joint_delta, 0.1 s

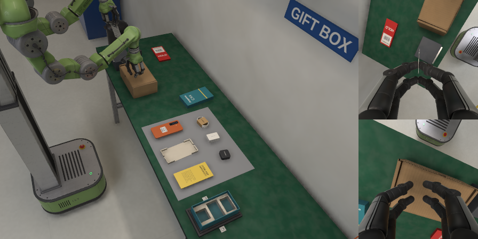R joints -19 14 41 55 125 141 32, 555 -27 131, 0 0 -100, -39 92 0, 19, tips 18 -17 147, 18 17 146, -18 17 147, -18 -17 147. L joints 13 -10 89 49 66 -151 74, 540 290 290, 24 -2 -97, -90 -38 -21, 0, tips 19 6 145, 18 -5 145, -18 -5 145, -18 5 146. Torso joints 759. Base. Camera 157 -1277 1133, 34 59 -73, 89 -45 5

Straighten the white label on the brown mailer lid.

R498503498498500499503501t500501500i500500500m500500500r500500500 L504502497501500501496500t500485491i501518490m501520489r501476486 B500499500
